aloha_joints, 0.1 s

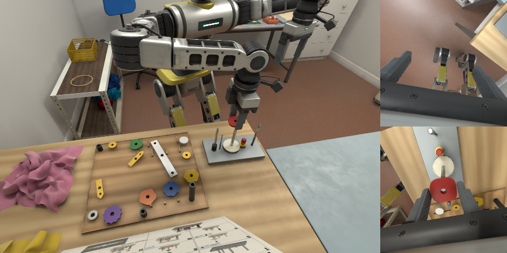R joints 102 36 -99 99 -80 87 -4, 449 -135 158, -1 -1 -100, 92 -40 -1, 47. L joints 111 49 -87 116 111 -101 69, 363 178 255, 0 0 -100, 0 -100 0, 110. Torso joints 355. Base. Camera 741 -510 571, -59 40 -71, 54 84 2
[1.936, 0.859, -1.518, 2.029, 1.935, -1.756, 1.211, 1.00, 1.783, 0.623, -1.726, 1.724, -1.400, 1.523, -0.078, 0.43, 0.355, 0.000, 0.000, 0.000]

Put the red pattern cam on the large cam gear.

[1.935, 0.861, -1.517, 2.029, 1.935, -1.755, 1.211, 1.00, 1.760, 0.601, -1.733, 1.710, -1.422, 1.498, -0.071, 0.34, 0.355, 0.000, 0.000, 0.000]
